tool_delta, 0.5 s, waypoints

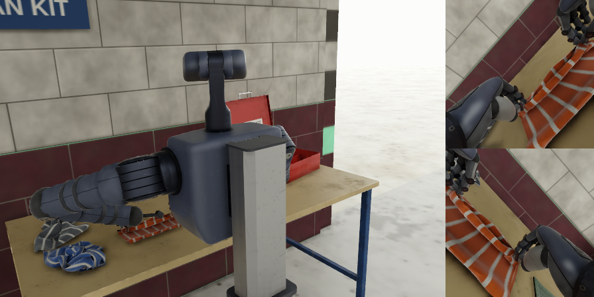R -237 654 1447, -28 87 41, -68 -48 56, 0, tips 16 44 122, 19 59 126, 4 56 125, -12 51 122, -28 53 109. L -409 655 1326, -28 87 41, 27 48 -83, 0, tips 16 -49 121, 23 -56 126, 4 -54 125, -12 -49 122, -27 -50 109. Base. Camera 697, -1 25 97, 100 4 0

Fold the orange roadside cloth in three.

R502491504496499500501t503524488i501481492m501491496r500500500l500500500 L502509502503499500500t503481490i496518492m501507496r500500500l500500500 B500500500
